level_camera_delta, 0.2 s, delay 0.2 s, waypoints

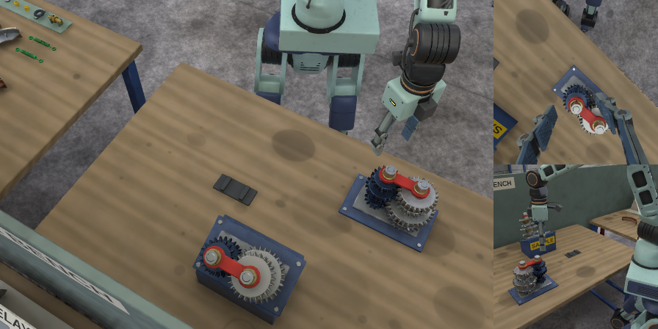R 315 879 606, 0 100 -1, 88 0 47, 70. Base. Camera 1131, 0 85 52, 100 0 0

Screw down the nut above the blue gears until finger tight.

R488453550501501500500 B500500500
